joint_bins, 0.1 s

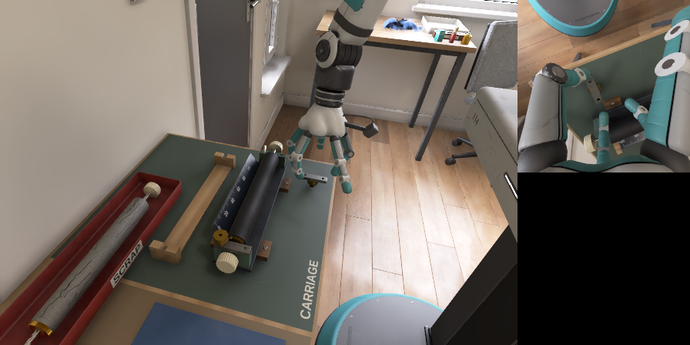R joints 21 31 131 28 25 -66, 415 -84 58, 0 21 -98, 95 31 7, 75, tips 0 -46 146, 113 -37 129, 27 37 146, -27 37 146, -113 -36 129. Torso joints 727. Base. Camera 398 515 495, 19 -77 -61, -96 -27 4

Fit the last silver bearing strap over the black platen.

128 131 127 131 126 125 122 128 128 128 128 128 128 128 128 128 128 128 128 128 128 128 128 128 128 128
